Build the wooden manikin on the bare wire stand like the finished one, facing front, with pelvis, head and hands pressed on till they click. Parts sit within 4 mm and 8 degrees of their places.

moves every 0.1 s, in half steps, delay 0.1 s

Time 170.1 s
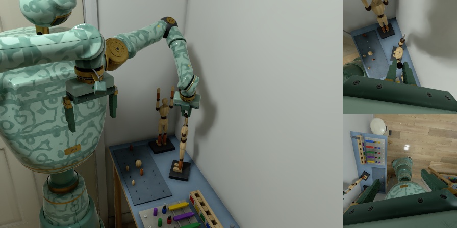C532 R454618419500600500427500432110e392566381 L526684546506592539599501484016e498593580

L500562497
L498552499
L499532502498500499510
L499514502498500499506
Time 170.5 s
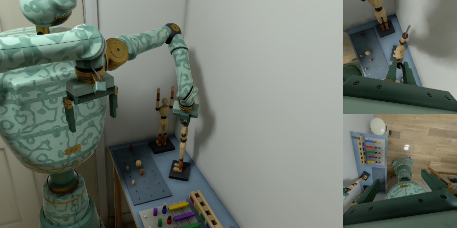C532 R454618419499600500427500432110e392566381 L526694546506592539599500484026e502598578

L498504499
hold
L500500500
hold
hold
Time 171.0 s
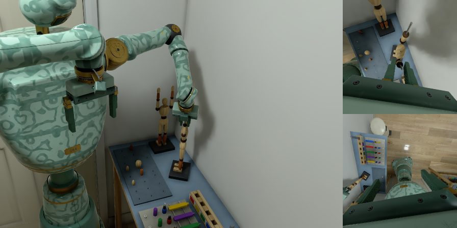C532 R454618419500600500427500432110e392566381 L526695546506592539599500484022e502599578

hold
hold
L498486499
L498474496
L495474477
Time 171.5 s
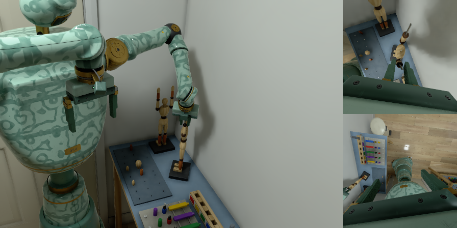C532 R454618419499600500427500432110e392566381 L526692546506592538599500484022e501597578

L489484457500500500506
L471502455500496500500
L453522466500492500500
L433542494500488500500
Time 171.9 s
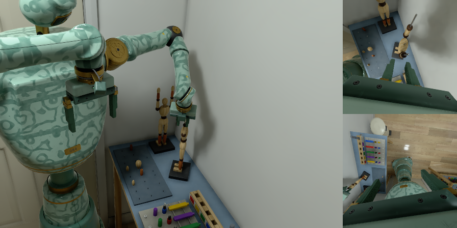C532 R454618419499600500427500432110e392566381 L520693538505592539599500487028e505602576

L421556522500486500500
L415564540500486500500
L417566544500484500500
L422566545499484502500
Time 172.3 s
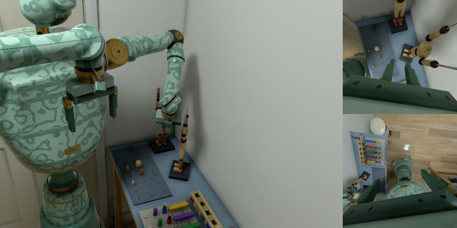C532 R454618420500600500427500432110e392566381 L503706544502592539600499497028e505605575

L422566548499484502500
L424566549500486500500
L427568551500486500500
L430568553500484500500
